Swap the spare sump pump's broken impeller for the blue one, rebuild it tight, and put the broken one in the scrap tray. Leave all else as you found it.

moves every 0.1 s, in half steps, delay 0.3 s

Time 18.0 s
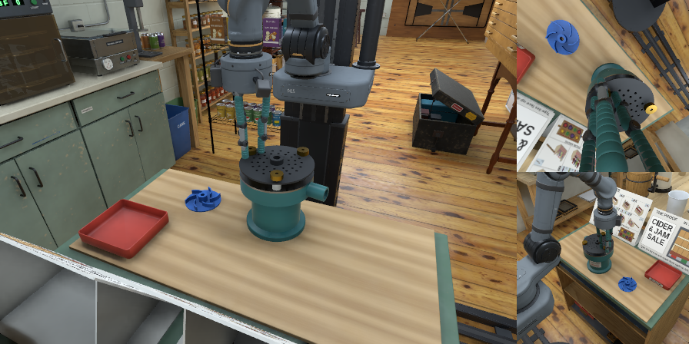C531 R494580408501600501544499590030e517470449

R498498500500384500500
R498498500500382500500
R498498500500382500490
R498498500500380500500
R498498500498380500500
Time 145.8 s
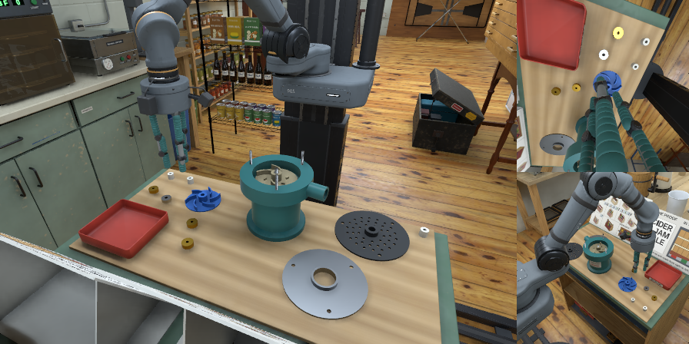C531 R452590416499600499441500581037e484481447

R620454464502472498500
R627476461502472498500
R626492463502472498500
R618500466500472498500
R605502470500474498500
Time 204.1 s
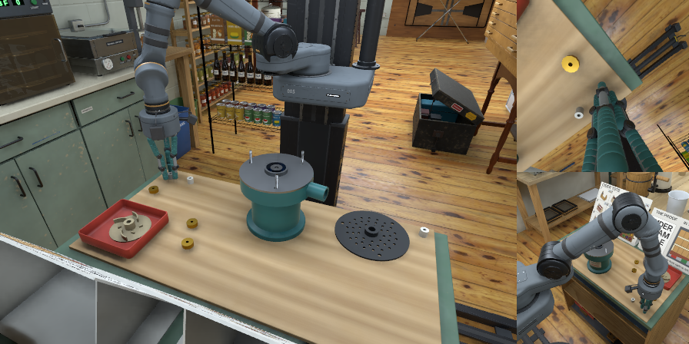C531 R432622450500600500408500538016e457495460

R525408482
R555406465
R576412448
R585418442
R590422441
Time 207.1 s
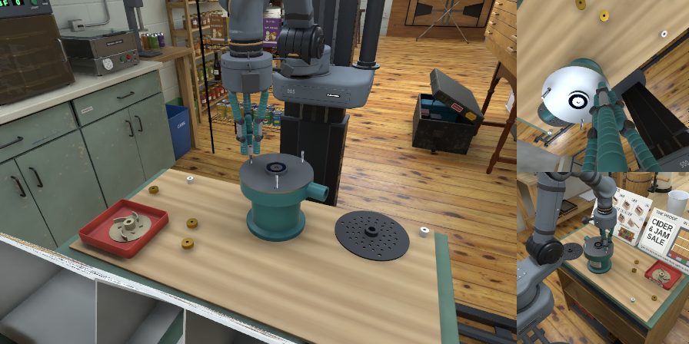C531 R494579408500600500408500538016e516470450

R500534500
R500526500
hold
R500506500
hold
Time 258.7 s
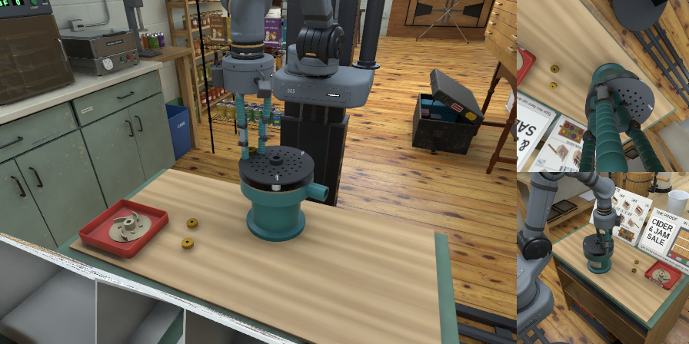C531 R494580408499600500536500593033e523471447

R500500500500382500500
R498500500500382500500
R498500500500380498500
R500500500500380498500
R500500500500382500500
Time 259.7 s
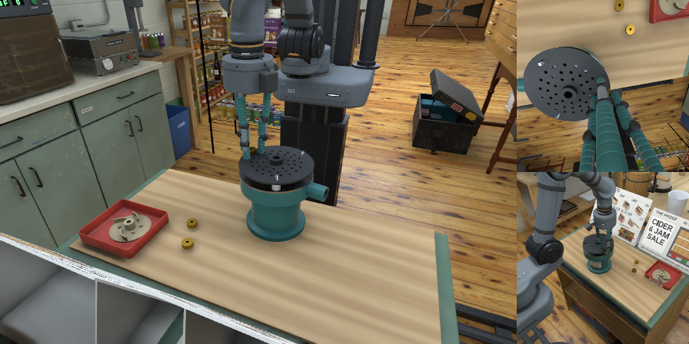C531 R494580408499600500404499471033e515470450

hold
hold
hold
R500500500500504500484
R500500500500514500500
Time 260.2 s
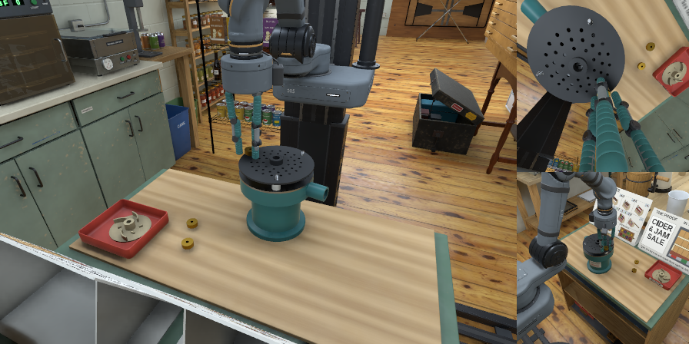C531 R494580408500600500450500413033e512470451

R500500498500554500500
R502500498500596500500
R502502500500616500500
R500502500500618500500e522502492
R500500500500618500500
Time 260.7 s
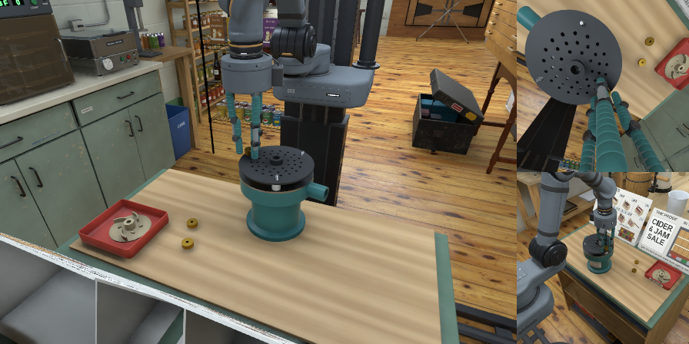C531 R494580408500600500435500424033e513470451

R502500500502618500500
R502500500500618500500
R500500500500620500500
R500500498500620500490
R500500498500618500500
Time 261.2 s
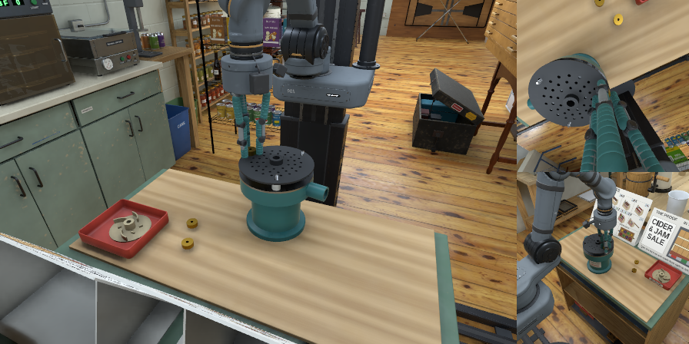C531 R494580408500600500403500523025e517470449

R500500498500618500500
R500500498500618500500
R500500498500620500500
R500500498500620500500
R500500500500618498500
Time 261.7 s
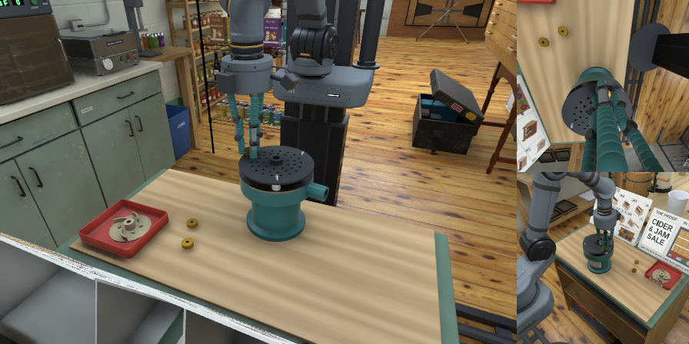C531 R494580408500600500477500597024e521471447

R500500500500618498500
R500500500500620500500
R500500500500620500500
R500500500500620500500
R500500500500620500500
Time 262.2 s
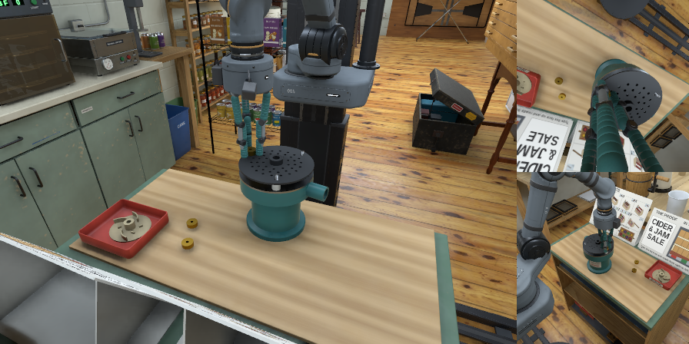C531 R494580408500600500577500564024e524472446

R500500500500620500500
R500500500500612500500
R500500500500574500500
R500500500500532500500
hold
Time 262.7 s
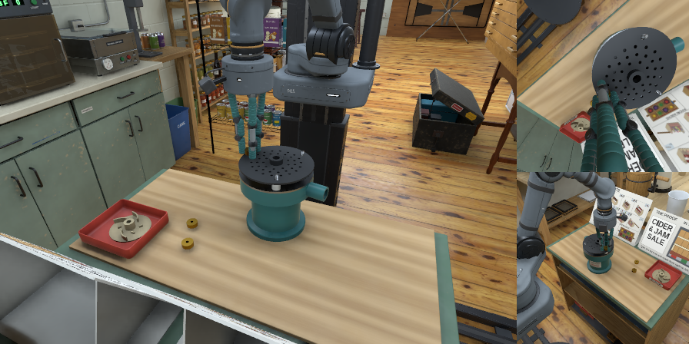C531 R494580408500600500592500461024e526474446

hold
hold
hold
R500500502500502500513
hold
hold
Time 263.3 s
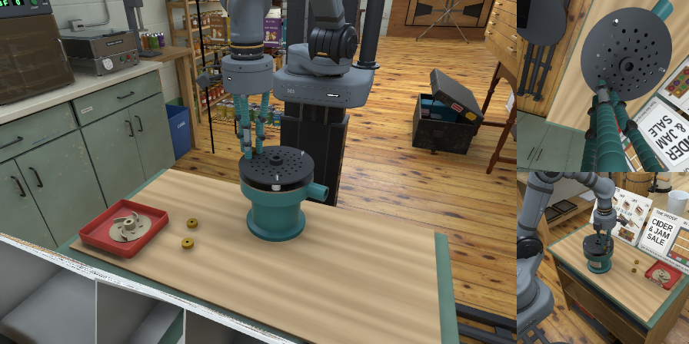C531 R494580408500600500575500433024e526474446

hold
hold
hold
R500488500
R500470500
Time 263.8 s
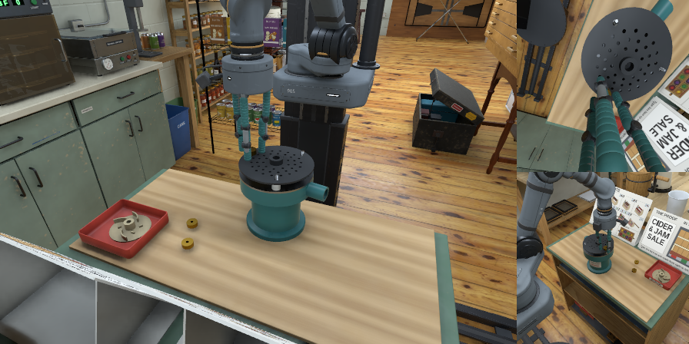C531 R494580408500600500574500433037e526474446

R487460494500474500500
R460464485500430500500
R429478475500400498500
R402496467500390498500
R395522463500388500500
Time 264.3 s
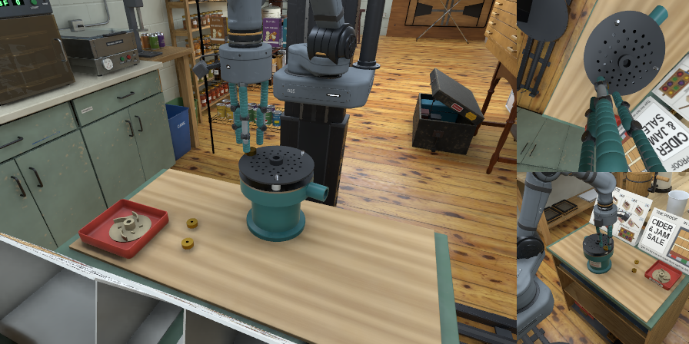C531 R493575408499600500579500438037e527473447

R404550467498388500500
R424578472498388500500
R443600480498388502500
R460604485496390501500
R470596487496390501500
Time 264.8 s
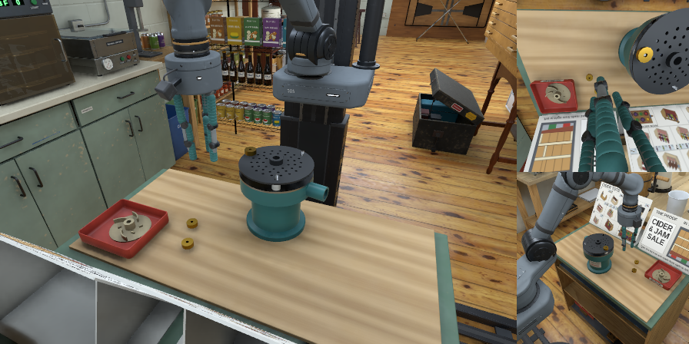C531 R470577400501600501595499532037e506480439

R477578490496388501500
R483556493498388502500
R490532496498414502500
R496514499498458502500
hold
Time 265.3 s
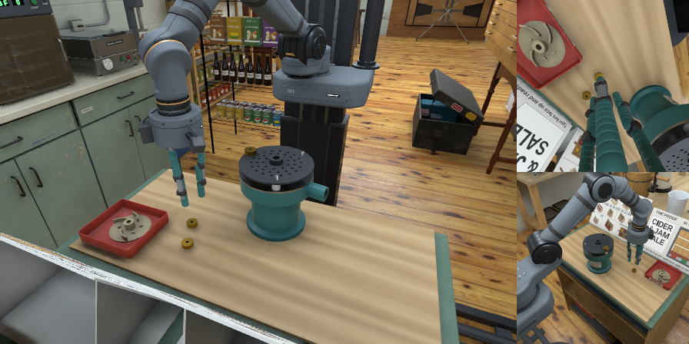C531 R459603396500600501510499600037e491493431

hold
hold
R500520498
R500540498
R500550498
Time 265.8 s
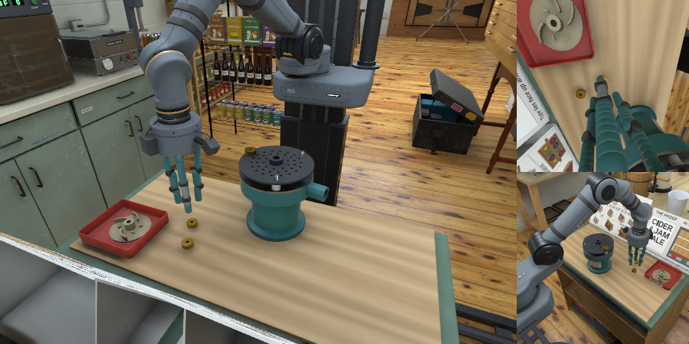C531 R458606396499600500481500598037e488495430

R500548500
R500542502
R500534500
R500524498
R500516500
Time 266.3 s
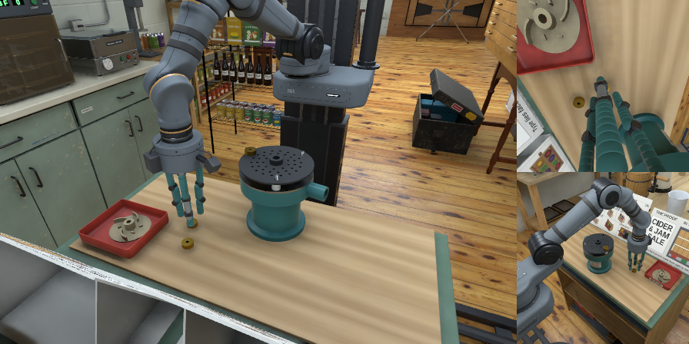C531 R458617395500600500481500598037e486501427

R500508500
hold
hold
hold
R500500500500500500480
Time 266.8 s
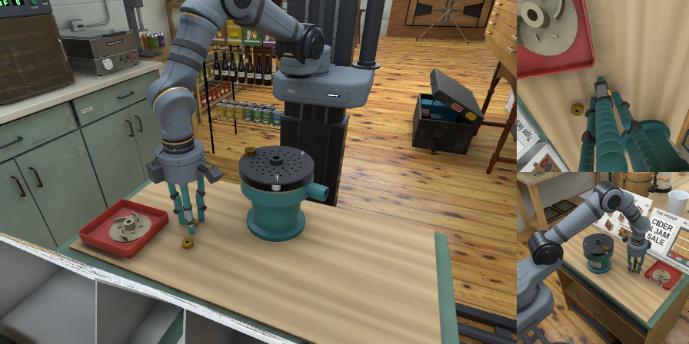C531 R458622395500600500481500598037e485504425

hold
hold
hold
hold
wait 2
R500500500500500500490
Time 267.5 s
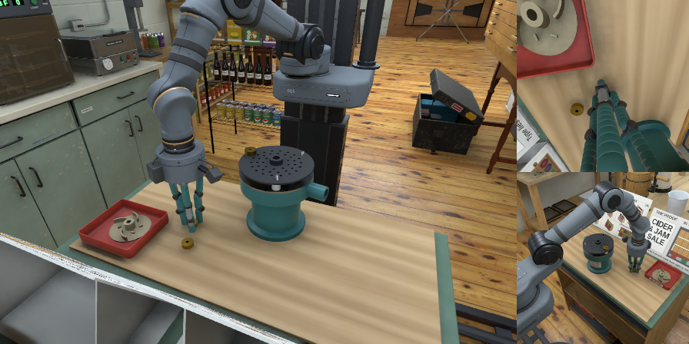C531 R458622395500600500481500598025e485504425

R500486500
R500462500
R500440500
R500428500
R504426499500474498500
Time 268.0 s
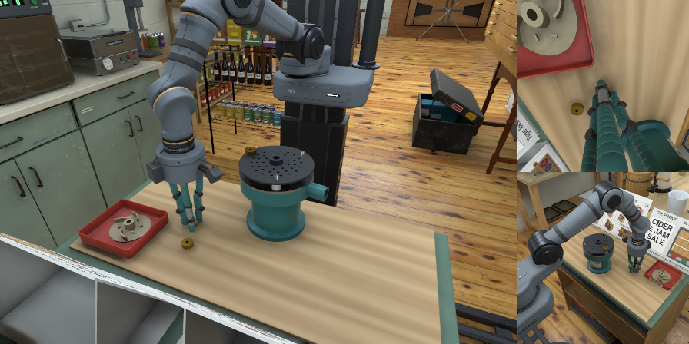C531 R458621395499600500481500598024e485504425

R513432498502430498500
R521432496502400500500
R528424493500390500500
R530414493500390498500
R530410493502390498500
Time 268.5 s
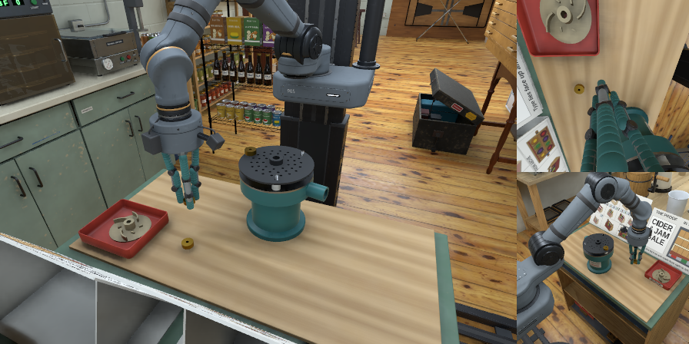C531 R459603395500600500459500591024e489492431

R534414492502388500500
R541418489502388500500
R553428485502390498500
R568442481502390498500
R581462478500388500500
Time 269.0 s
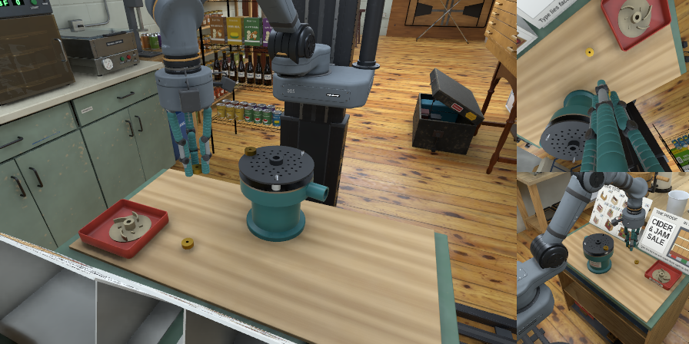C531 R467580393499600499401499511024e497481438

R590480475500388500500
R592494475500390498500
R587500477500390498500
R579500479500390500500
R568500483500390500500
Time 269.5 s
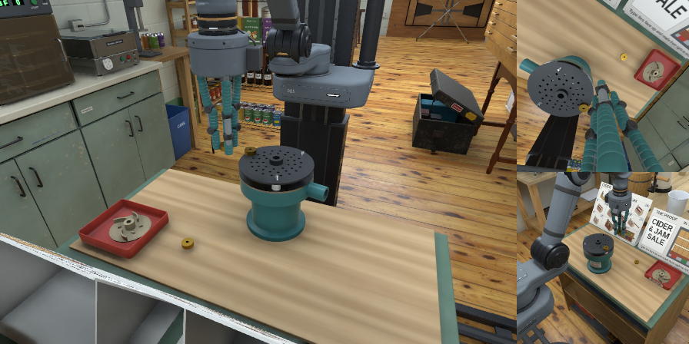C531 R486567388499600499440499420024e507476441

R551502487500390500500
R534506490500390498500
R517506495500414498500
R507504497498458500500
R502502500498490500500
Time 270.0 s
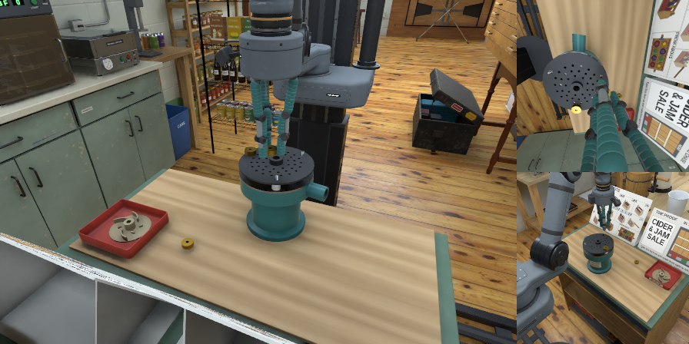C531 R505567383499600500538500408024e515476439

hold
R498500500
hold
hold
R500520500
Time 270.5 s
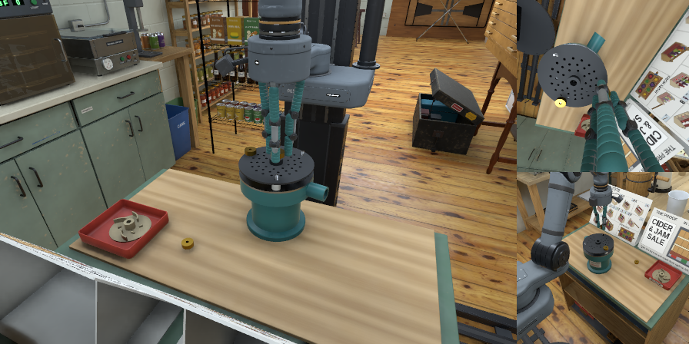C531 R508568382500600500571500429024e515476438

R500542500
R498550500
R500542500
R500530500
R500520500
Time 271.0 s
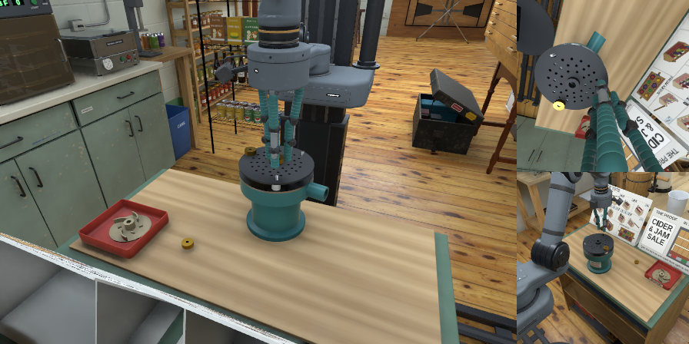C531 R508572382500600500570500429024e514478437

hold
R500504500
hold
hold
R498504500500546500500
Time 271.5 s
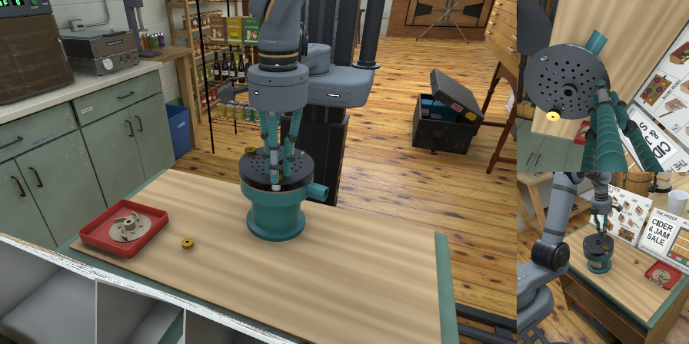C531 R508580382500600500570500429024e514479434

R498504500500594500500
R498504500500614500500
R498504500500616500500
R500504500500616500500e516496493
R500504500500616500500
R500504500500616498500
